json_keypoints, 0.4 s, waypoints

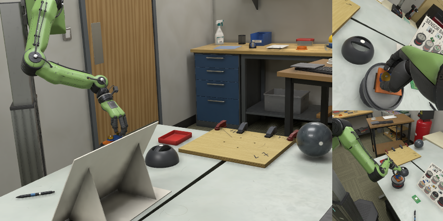R 306 -463 883, 0 3 -100, 46 -89 -3, 31, tips 16 23 124, 23 69 125, 6 70 125, -10 42 61. Base. Camera 133 -2298 1446, 20 95 -25, 97 -22 -5
{"arm": {"points": [305.4, -466.5, 1002.8, 294.2, -440.1, 883.5, 317.6, -485.6, 882.2], "thumb": [16.0, 23.3, 124.2], "index": [23.4, 69.2, 125.2], "middle": [6.0, 69.9, 125.4], "ring": [-10.3, 41.7, 60.8]}, "base": [0.0, 0.0, 0.000]}

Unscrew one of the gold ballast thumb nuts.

{"arm": {"points": [306.9, -470.5, 1003.3, 314.6, -445.6, 884.2, 297.4, -484.9, 882.6], "thumb": [15.0, 27.9, 124.2], "index": [23.5, 63.8, 125.6], "middle": [6.0, 65.3, 125.2], "ring": [-10.3, 40.4, 65.8]}}
